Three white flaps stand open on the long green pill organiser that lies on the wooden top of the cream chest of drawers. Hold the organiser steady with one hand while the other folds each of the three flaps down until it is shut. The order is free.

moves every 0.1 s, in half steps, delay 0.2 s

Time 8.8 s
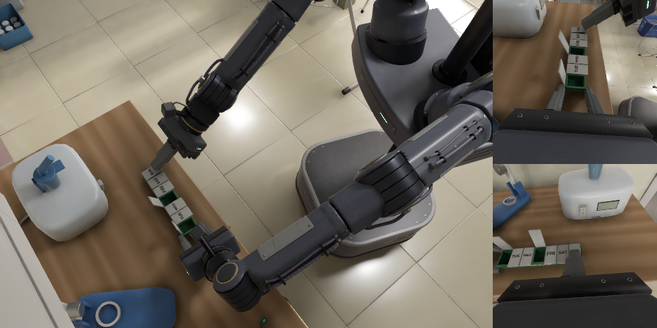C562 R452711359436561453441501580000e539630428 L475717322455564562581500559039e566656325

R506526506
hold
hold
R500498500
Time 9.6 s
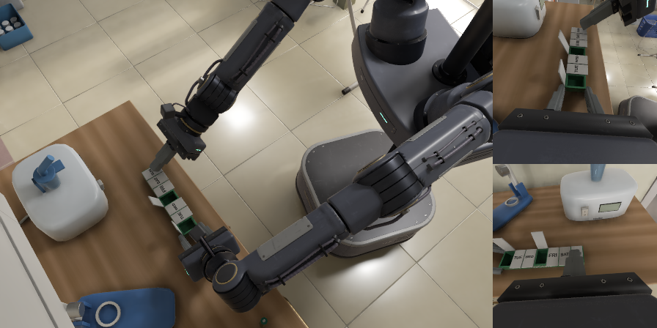C562 R451706355437560451439500579000e537630430 L475717322456564563581500558039e566657325

R499470413497492503500
R497498420497492503500
R495518437497492503500
R495526466
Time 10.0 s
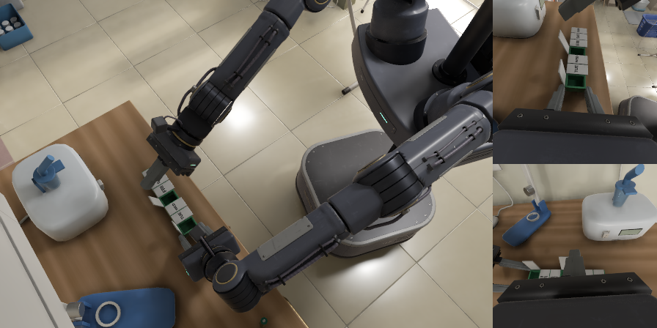C562 R450699336439558446434500575000e535643426 L475717322456564563581500558039e566657325

R499522491
R512504508
R527494520499500502500
R535486527
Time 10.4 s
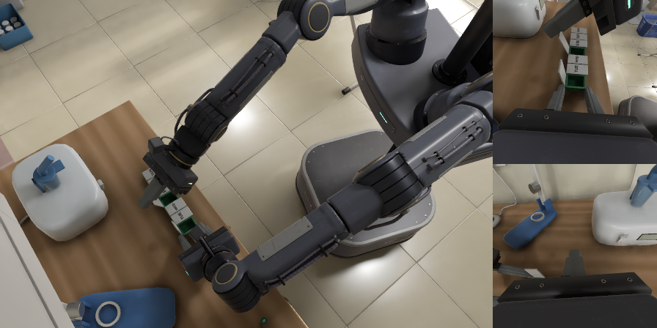C562 R450704332440558445433500574000e535650423 L475717322456564563581500558039e566657325

R538490530
R538498530501500498500
R537508528503500497500
R534518525503500497500
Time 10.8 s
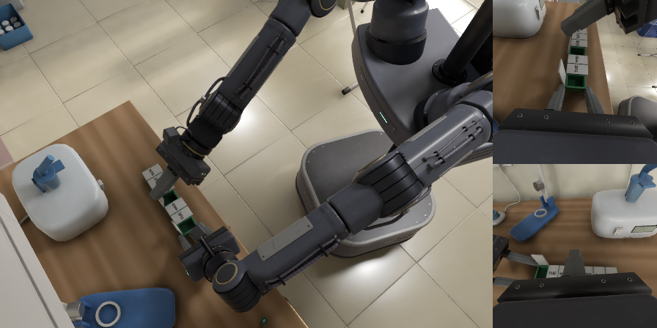C562 R457702338439557445433500574000e539634425 L475717322456564562581500558039e566657325

R531528521503500497500
R521532518503500497500
R513530511503500497500
R510534508
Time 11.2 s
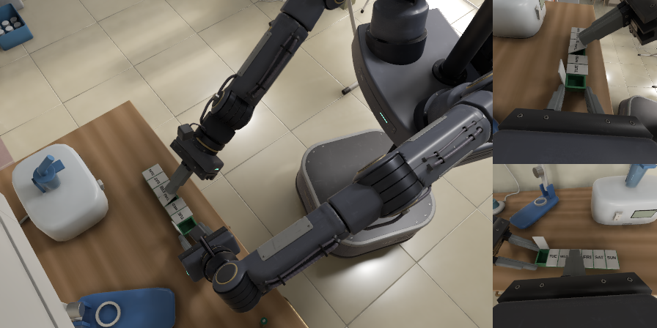C562 R463708342441560446433500574000e543630422 L475717322456564562581500558039e566657325

R506532506
R506528506
hold
hold
